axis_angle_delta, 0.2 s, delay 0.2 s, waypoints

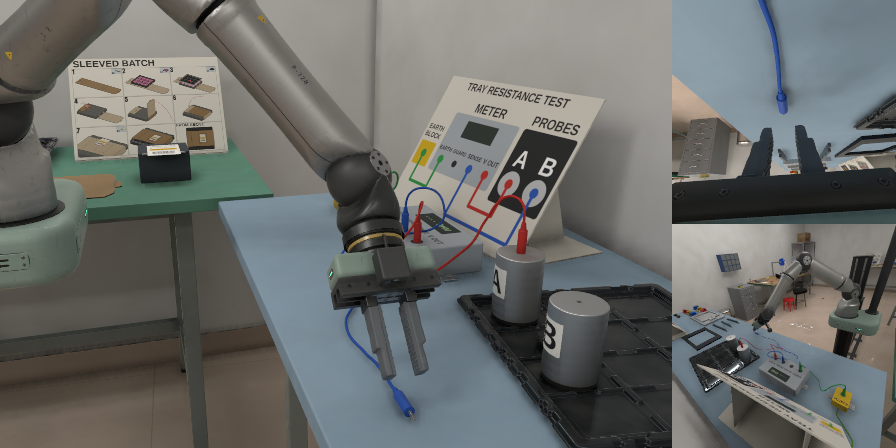R 486 -519 850, -2 -71 -71, 100 -2 0, 24. Camera 253 -1042 1192, 28 91 -32, 96 -29 0

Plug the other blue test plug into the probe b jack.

position: 0.0 0.0 -1.4; rotation: 0.91 -0.27 -0.30 0.3
